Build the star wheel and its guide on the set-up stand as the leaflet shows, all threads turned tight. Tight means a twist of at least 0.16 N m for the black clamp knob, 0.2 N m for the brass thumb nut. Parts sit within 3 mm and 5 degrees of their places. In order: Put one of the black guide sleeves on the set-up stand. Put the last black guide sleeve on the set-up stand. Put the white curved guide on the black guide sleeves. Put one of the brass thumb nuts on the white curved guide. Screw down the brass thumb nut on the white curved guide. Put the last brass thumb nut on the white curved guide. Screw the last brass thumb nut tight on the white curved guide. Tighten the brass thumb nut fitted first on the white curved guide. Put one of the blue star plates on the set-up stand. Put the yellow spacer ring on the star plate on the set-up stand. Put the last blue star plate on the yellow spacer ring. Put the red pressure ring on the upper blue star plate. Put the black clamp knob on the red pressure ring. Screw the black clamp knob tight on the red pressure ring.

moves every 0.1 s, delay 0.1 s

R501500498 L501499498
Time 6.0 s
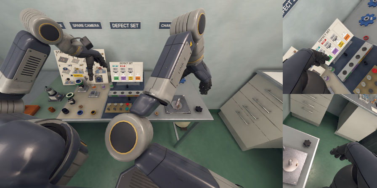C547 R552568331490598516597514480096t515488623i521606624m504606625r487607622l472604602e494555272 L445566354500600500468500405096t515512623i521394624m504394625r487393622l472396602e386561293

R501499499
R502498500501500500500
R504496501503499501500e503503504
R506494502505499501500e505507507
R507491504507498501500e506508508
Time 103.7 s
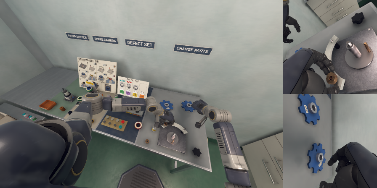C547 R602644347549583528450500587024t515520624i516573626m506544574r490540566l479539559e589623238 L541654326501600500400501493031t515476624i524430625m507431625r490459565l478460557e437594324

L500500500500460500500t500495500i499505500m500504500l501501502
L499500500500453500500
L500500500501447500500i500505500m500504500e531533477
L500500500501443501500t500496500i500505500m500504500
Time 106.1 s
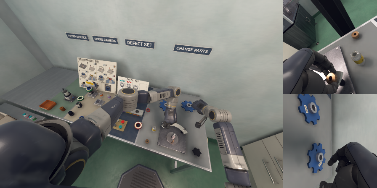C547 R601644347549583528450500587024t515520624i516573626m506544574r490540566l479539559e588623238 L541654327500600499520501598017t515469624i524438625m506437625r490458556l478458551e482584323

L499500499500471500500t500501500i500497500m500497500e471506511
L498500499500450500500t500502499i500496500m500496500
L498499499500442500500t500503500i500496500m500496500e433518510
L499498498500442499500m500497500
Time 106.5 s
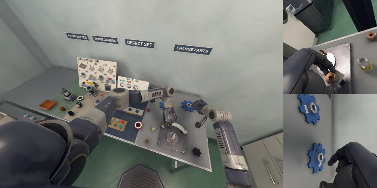C547 R601644347549583528450500587024t515520624i516573626m506544574r490540566l479539559e588623238 L541654327500600499471501596023t515472624i524434625m506433625r490459556l478459551e472587326

L499498498500444499500i500497500r500500502l501500502e441514497
L500498498500447499500t500502500r500501506l501500503
L500499499500454499500t500502500l501501503e463502496
L500500498500460499500l501502505
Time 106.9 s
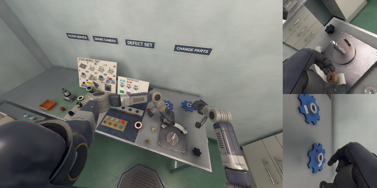C547 R602644347549583528450500587024t515520624i516573626m506544574r490540566l479539559e589623238 L541654327501600500411501545029t515474624i524431625m506431625r490459560l478459554e446593326

L500499499500462499500r500500502e482511491
L500499498499463499500r500500502l500501504
L500499498500463500500t500501500r500500502l500500502e495522485
L500499499500463500500r500500502
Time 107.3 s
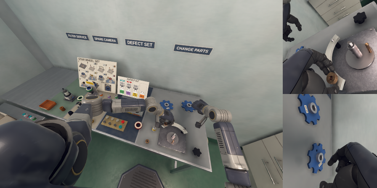C547 R602644347549583528450500587024t515520624i516573626m506544574r490540566l479539559e589623238 L541654326501600500400502491030t515475624i524430625m506431625r490460564l479461559e437596322

L500499500500458500500t500496500i500505500m500504500r500500502
L499500501501452500500
L500500500501446500500i500505500m500504500e534530478
L500500500501443501500t500497500i500505500m500504500
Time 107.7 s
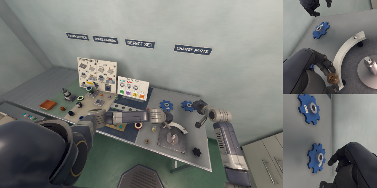C547 R602644347549583528450500587024t515520624i516573626m506544574r490540566l479539559e589623238 L542654326502600501427502432023t515472624i524435625m506434625r490460566l479461559e441610313

L499500500501459501500t500497500m501504500
L499501499501504501500t501499500i500501500m501500500e497499502
L498501500500542501500t502491498i499504499m500503499r500500499l500500499
L497500500500555501500t502483495i498507497m499506497r500500497l501500497e459475520
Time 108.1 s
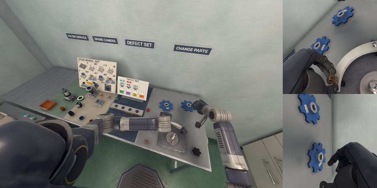C547 R601644347549583528450500587024t515520624i516573626m506544574r490540566l479539559e588623238 L541654327501600502447502415020t515472624i524438625m507436625r490460566l479461559e450615309

L497500500500554500500t501480493i498509496m499508496
L498500500500547500500t500481494i498511496m500510496r500500497l501499497
L499500500500541500500i499512496r500500497l501499497
L499499500500538500500t499483495
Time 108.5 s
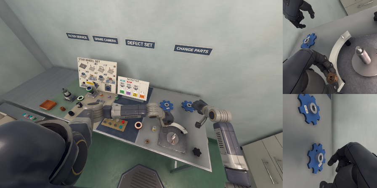C547 R602644347549583528450500587024t515520624i516573626m506544574r490540566l479539559e589623238 L542654326501600501403501474016t517468624i523437625m506437624r490460562l479461556e438603318

L498499500499538500500t499482494r500500497l500500498
L499500501499538500500
L499499501500538500500i497511497r500499497l500500498
L499499500500542500500
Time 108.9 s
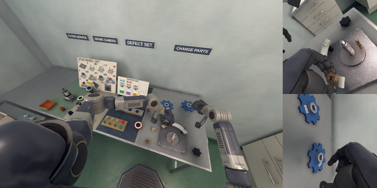C547 R602644347549583528450500587024t515520624i516573626m506544574r490540566l479539559e588623238 L541654326501600500404501529016t516469624i525438625m507437625r490460559l479460553e440594325

L499500500499548500500e541493507
L499500500499553500500r499499499l500499499
L500500500500557500500
L500500500500560500500e573480495
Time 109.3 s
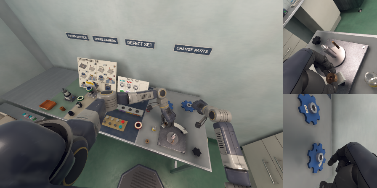C547 R602644347549583528450500587024t515520624i516573626m506544574r490540566l479539559e588623238 L541654327500600499448501585016t515469624i523438625m506437625r490459557l479460552e456591327

L499500499499561500500r500499499l500499499
L500499499499549500500
L500499498500525500500
L499499498500508500500
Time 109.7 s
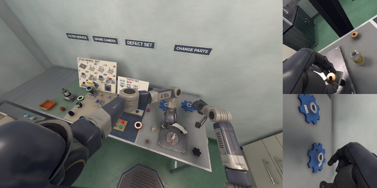C547 R601644347549583528450500587024t515520624i516573626m506544574r490540566l479539559e588623238 L541654327499600498521502598016t515469624i523438625m506437625r490458556l478458551e484584323

hold
hold
L499499498500499500500t500489497i499506498m500505498
L499499498501494500500t500499500i500501500m500501500
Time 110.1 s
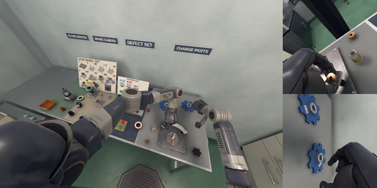C547 R601644347549583528450500587024t515520624i516573626m506544574r490540566l479539559e588623238 L541654326499600498524502597017t515469624i523439625m506437625r490458556l478458551e486584321

L499500499501474500500t500501500i500499500m500499500e471505511
L498500499500453500500t500502500i500497500m500497500
L498500499500442499500t500503500i500496500m500496500e433518513
L498499500500441499500t500504500i500493500m500495500r500501502l500501501
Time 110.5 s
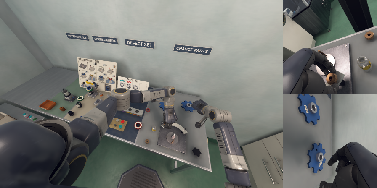C547 R601644347549583528450500587024t515520624i516573626m506544574r490540566l479539559e588623238 L541654326500600499476501597022t515472624i524436625m507435625r490458556l478458551e473586326

L498498499500444499500r500501504l500501503e439515498
L499499498500447499500i500497500l501502506
L500499498500451499500r500501506e460504495
L500499498500457499500r500501505l500501502e471506493
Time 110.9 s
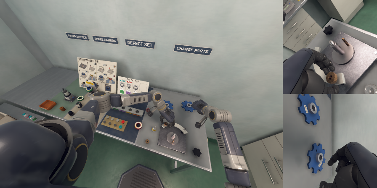C547 R602644347549583528450500587024t515520624i516573626m506544574r490540566l479539559e589623238 L541655326501600500412501548030t515476624i524430626m507430625r490459560l478460555e447593326

L500499499500460500500r500501505l500500502e480521484
L500500499499460500500r500500502e488530479
L500499499500460500500r500500502
L500499499501460500500t500499500i500502500m500501500l501500502
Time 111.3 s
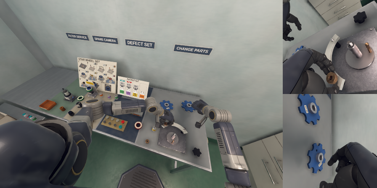C547 R602644347549583528450500587024t515520624i516573626m506544574r490540566l479539559e589623238 L541654326501600500401501489031t515476624i524430626m507430625r490460565l478461558e437600320

L500499500501456500500t500495500i500506500m500504500
L500500500501450500500
L499500500501445500500t500496500i500506500m500504500
L499501500500442500500t500496500m500504500e547517484
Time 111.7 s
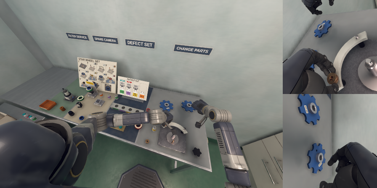C547 R602644347549583528450500587024t515520624i516573626m506544574r490540566l479539559e589623238 L542654326502600501430502428022t515472624i524435626m507434625r490460566l479461559e442613310

L499501499500467501500t501500500i500501500m500502500
L499501499501515501500t501493498i499504498m500502499r500500499
L498501500501547501500t502485495i499508497m499505497r500500497l500500497e463488511
L497500500500555500500t502484495m499506497
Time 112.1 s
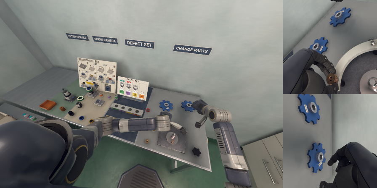C547 R601644347549583528450500587024t515520624i516573626m506544574r490540566l479539559e588623238 L541654326501600501443502418019t515471624i524438625m507436625r490460566l479461559e449618306

L497500500500553500500t501482495i499508498m500506498r500500497
L498499500500547500500t500482494i498510497m500508497r500500497l501499498
L499500500500542500500r500500497l501499498
L499500500500541500500i498511496r500500497l501499498
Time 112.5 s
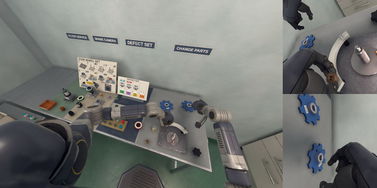C547 R602644347549583528450500587024t515520624i516573626m506544574r490540566l479539559e589623238 L542655326501600501402501478017t516468624i524437625m506436624r490460562l479460556e438606315

L499499501500540500500r500500497l500500498
L499499501500540500500
L499499501500543500500r500499497l500500498
L500499500499548500500
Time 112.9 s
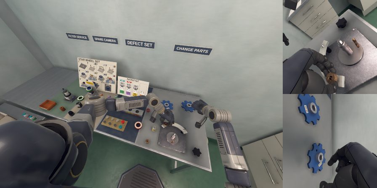C547 R602644347549583528450500587024t515520624i516573626m506544574r490540566l479539559e589623238 L541655326501600500407501537016t516468624i524438625m506436624r490460559l479460553e441597323

L500500500499553500500e552485510
L500500500499558500500t499483494r499499499l500499499
L500499499500560500500
L500499499500560500500
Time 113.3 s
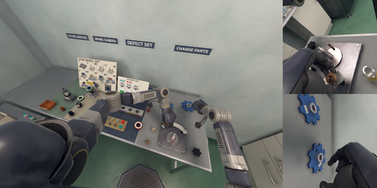C547 R602644347549583528450500587024t515520624i516573626m506544574r490540566l479539559e589623238 L541655327500600499462501593016t515468623i524438625m506436624r490459557l479459552e461592326

L500499498500554500500t500488496i498507498m500506498e567479485
L500498498500532501500t500496499i500502499m500502499
L499498498500504501500t501500500i500499500m500499500
L498500498500473500500t500502500i500498500m500497500
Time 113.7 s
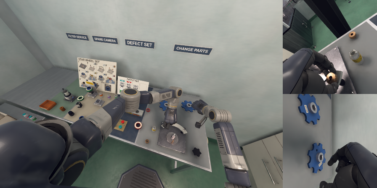C547 R601644347549583528450500587024t515520624i516573626m506544574r490540566l479539559e588623238 L541654327499600499522501598018t515470624i524438625m506436624r490459557l478459551e485584322

L498500499500451499500t500502500i500496500m500496500e444517515
L498499499500442499500t500502500i500496500m500496500
L498498499500441500500t500502500i500497500m500498500e433520502
L499498498500443499500t500503500i500497500m500499500r500501504l501502503
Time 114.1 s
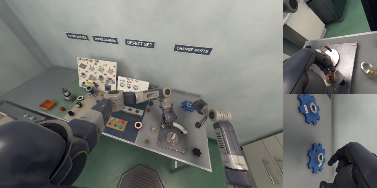C547 R601644347549583528450500587024t515520624i516573626m506544574r490540566l479539559e589623238 L541655326500600499453501588025t515472624i524433625m506432624r490459557l478459551e465590326

L500499498500446499500t500503500l501503503e448513492
L500499498500451499500m500499501r500501507l500501505
L499500498500457500500i499499501m500499501l500500503e473512488
L500500499500460500500r500500504l500501503e482517485
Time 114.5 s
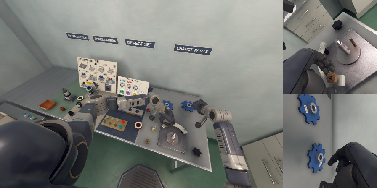C547 R602644347549583528450500587024t515520624i516573626m506544574r490540566l479539559e589623238 L541654327501600500405501530029t515475624i524431625m506431625r490460562l478461556e443596324

L500499499500460499500l500500502
L500499499500461499500r500500502
L500499499500460500500t500498501i500505500m500503500l501500502
L500500500500455500500t500496501i500507500m500505500
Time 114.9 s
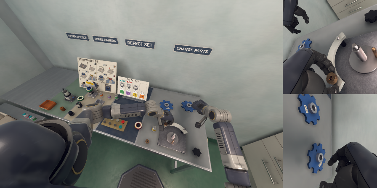C547 R602644347549583528450500587024t515520624i516573626m506544574r490540566l479539559e589623238 L542655326502600500404502472030t515476624i523431626m506430625r490460566l478461558e437604317

L500500500501449500500i500507499m500505500
L499500500501444501500t500494500m500505500e540525479
L499500500500443501500t500498499m500501499
L499500500501476501500t501492497i499505498m500503498r500500498l500499499
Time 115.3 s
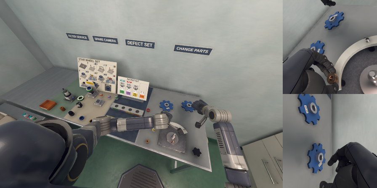C547 R602644347549583528450500587024t515520624i516573626m506544574r490540566l479539559e589623238 L542654326501600501450502413020t515471625i524437625m506436626r490460566l479461560e447617306

L498501499501523501500t502484495i499509498m500506497r500500497l500500497e481495506
L497500500500550500500t503480494i499510497m500508497l501500497
L497499500500556500500t502481494r500500497l501500497e462474523
L498500500500552500500t501481494i498510497r500500497l501499497
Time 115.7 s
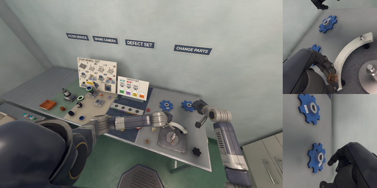C547 R602644347549583528450500587024t515520624i516573626m506544574r490540566l479539559e589623238 L542654326501600501425502434017t516469624i524438625m506437624r490460563l479461557e445616307

L499500500500547500500t500482494m499508497
L499500500500543500500r500500497l500500498
L498500500500541500500m500508497l500500498
L499500501499540500500i498511496r500499497l500500498
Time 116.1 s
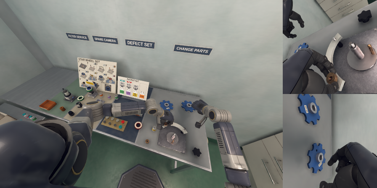C547 R602644347549583528450500587024t515520624i516573626m506544574r490540566l479539559e588623238 L541655326501600501400501497016t516469624i524438625m505437624r490460560l479460554e437602319

L499500501499540500500
L499500500500544500500
L499500500500550500500t499482494r500499498l500499499
L499500500499555500500
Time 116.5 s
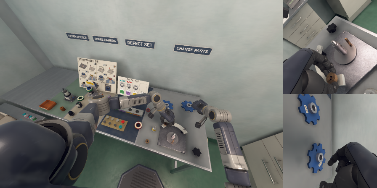C547 R602644347549583528450500587024t515520624i516573626m506544574r490540566l479539559e589623238 L541655327501600500418501557016t516469624i524438625m506437625r490459558l479460552e445597324

L499500500499558500500e565478506
L500500499500560500500r500498499l500499499
L500500499500561500500
L500499499500549500500
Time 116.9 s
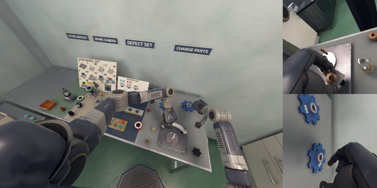C547 R602644347549583528450500587024t515520624i516573626m506544574r490540566l479539559e588623238 L541655327500600499490501600016t515469624i524438625m506437625r490458556l478459551e471589326

L500499498500525501500
L499499498500508501500
hold
hold
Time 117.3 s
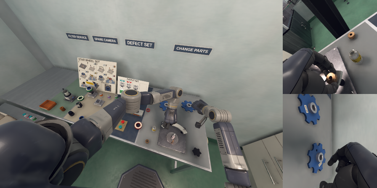C547 R601644347549583528450500587024t515520624i516573626m506544574r490540566l479539559e588623238 L541655327499600499524502597016t515469624i524438625m506437624r490457556l478459551e486585321

L499499498500499500500t501490497i499506498m500504498
L499499498500494500500t500499500i500501500m500501500
L499500498500474499500t500501500i500499500m500499500e470506512
L498500499501452499500t500502500i500497500m500497500
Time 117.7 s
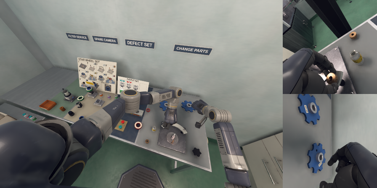C547 R601644347549583528450500587024t515520624i516573626m506544574r490540566l479539559e588623238 L541655326499600499516501599019t515471624i524438625m506436625r490457556l478458551e485585321

L498500500500442499500t500503500i500496500m500496500
L498499500500441499500t500504500i500494500m500495500r500501502l500501501e433521502
L499498499500443500500r500502504l500501503
L499499498500445499500r500501503l501502506e448513492
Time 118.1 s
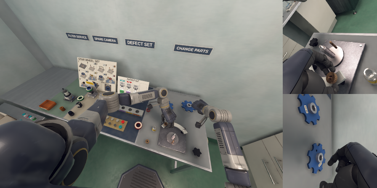C547 R602644347549583528450500587024t515520624i516573626m506544574r490540566l479539559e589623238 L541655327500600500437500577028t515474624i524432625m506432625r490458557l478459551e459593326

L499500498500450499500r500501506
L499499498500456499500e471513488
L500499498500459500500l500500502e481518485
L500499499500459500500r500500502l500500502
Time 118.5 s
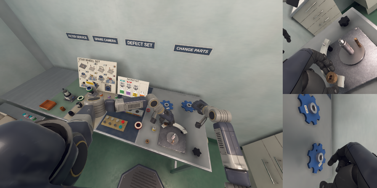C547 R602644347549583528450500587024t515520624i516573626m506544574r490540566l479539559e589623238 L541655326501600500401501517030t514476624i524431625m506430625r491459563l479461557e440598322

L500499499500459499500r499500502
L500500499500458499500t501496500i500504500m500503500r500501502l500500502
L500499500500453500500t501495500m500504500
L500500500500448501500i500504500m500504501r500500501
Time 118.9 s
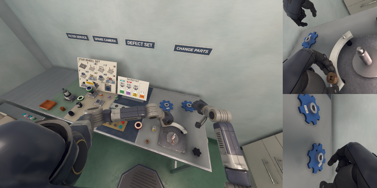C547 R602644347549583528450500587024t515520624i516573626m506544574r490540566l479539559e589623238 L542655326502600500410502456027t515474624i524432625m506432625r490460565l478461559e438608314

L500500500501444501500t500496500i500505500m500504500e541524480
L499500500501445501500t500496500m500504500
L499500500501480501500t500495499i499502499m500502499
L499501500501527501500t502487496i499504498m500504498r500500497l501500498e478494506
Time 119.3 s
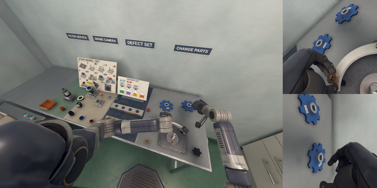C547 R601644347549583528450500587024t515520624i516573626m506544574r490540566l479539559e588623238 L542654326501600501464502407020t514471625i524437626m506436625r490460566l478461560e453619304

L498501500500551501500t503482494i498506498m500507497
L497500500500555500500t503480493i499506498m500507497r500500497l501500497e463473524
L498500500500552500500i499508498m499508497r500500497
L499500500500547500500t500482494r500500497l501500498
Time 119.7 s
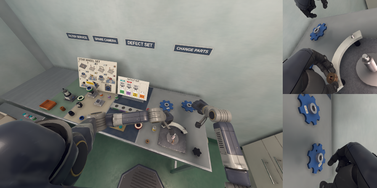C547 R602644347549582528450500587024t515520624i516573626m506544574r490540566l479539559e589623238 L542655326501600501412502452017t517468624i524436625m506436624r490460563l479461557e442613310

L499500500500543500500t499483494r500500497l501500498
L499500500500541500500r500500497l500500498
L499500500500541500500
L500500500499542500500t499483494r500499497l500500498
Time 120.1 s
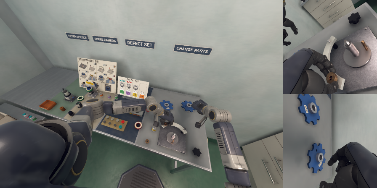C547 R602644347549583528450500587024t515520624i516573626m506544574r490540566l479539559e588623238 L541655326501600501401501514016t516468624i524437625m505437624r490460559l479461554e438600320

L500500500499546501500
L500500500500551500500
L500500499500556500500r499499499l500499499
L500500499500559500500e567478505
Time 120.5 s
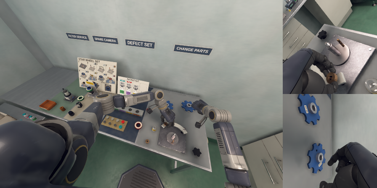C547 R602644347549583528450500587024t515520624i516573626m506544574r490540566l479539559e589623238 L541655327501600499434501575016t516468623i524437625m505437624r490459557l479461553e451595325

L500500499500560501500
L500500499500560501500t499484494r500499499l500499499
L499499498500544500500t499492498i499504499m500504499
Lt500501500i500499500m500499500r500501500l500501500
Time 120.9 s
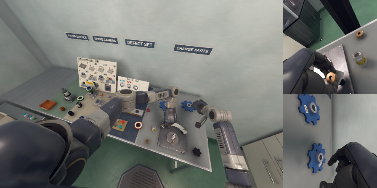C547 R601644347549583528450500587024t515520624i516573626m506544574r490540566l479539559e588623238 L541655327500600498514502599017t516469624i524437625m505437624r490458556l478459552e480586323

L498500498501488500500t500501500i500498500m500498500r500501501l500501501e490502505
L498501499501460501500t500502500i500497500m500496500
L498500499500445500500t500502500i500496500m500496500e437518513
L498499499500441500500t500502500
